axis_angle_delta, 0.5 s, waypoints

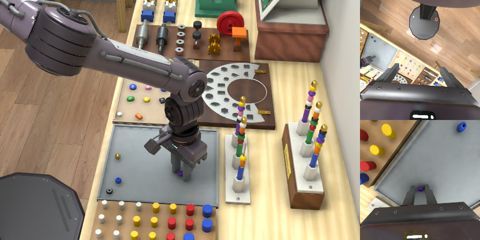R 433 -482 13, 0 0 -100, -34 94 0, 25. L 303 -52 413, 0 0 -100, 0 100 0, 110. Base. Camera 85 -1170 922, 32 65 -69, 90 -43 2

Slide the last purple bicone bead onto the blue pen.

right position: 0.1 0.1 0.8; gripper: 1.2
left position: 0.0 0.0 0.0; rotation: 0.03 0.97 0.23 0.1
base: 0.0 0.0 0.0
